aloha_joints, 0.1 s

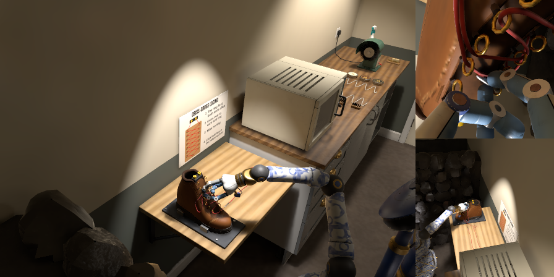R joints 66 51 101 95 -60 33 -61, 672 42 972, 78 42 -46, -32 90 28, 17, tips 0 28 101, 10 6 147, -7 5 146. Torso joints 256. Base. Camera 121 1125 2038, 38 -75 -54, -87 -48 5
[1.157, 0.890, 1.763, 1.653, -1.039, 0.583, -1.060, 0.12, 0.000, 0.028, 0.101, 0.010, 0.006, 0.147, -0.007, 0.005, 0.146, 0.256, 0.000, 0.000, 0.000]

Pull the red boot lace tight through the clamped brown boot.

[1.157, 0.890, 1.763, 1.653, -1.038, 0.584, -1.060, 0.10, 0.000, 0.028, 0.101, 0.009, 0.005, 0.146, -0.008, 0.007, 0.145, 0.256, 0.000, 0.000, 0.000]
